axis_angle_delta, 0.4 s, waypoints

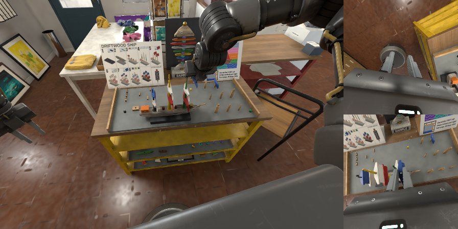R 597 -246 1111, 64 -11 -76, -13 -99 4, 12. L 525 423 1001, -11 -9 -99, 67 -74 0, 35. Base. Camera 125 -19 1454, 62 -16 -76, -26 -97 0

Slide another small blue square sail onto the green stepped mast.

right position: 0.9 0.5 -0.2; gripper: 0.0
left position: 0.0 0.0 0.0
base: 0.0 0.0 0.0
